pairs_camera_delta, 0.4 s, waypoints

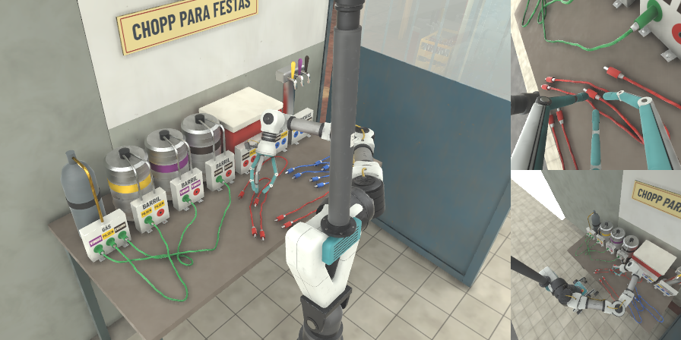R 12 80 1746, -19 97 13, 30 -7 95, 34, tips 0 -23 200, 20 12 199, -20 12 200. Base. Camera 1973, 1 -79 -61

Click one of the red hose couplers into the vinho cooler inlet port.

position x=-3 y=+14 z=-3 rotation rx=+0.2 ry=-0.6 rz=-0.5 grip=+1 thumb thumb_x=+0 thumb_y=+0 thumb_z=+0 index index_x=+0 index_y=+0 index_z=+0 middle middle_x=+0 middle_y=+0 middle_z=+0
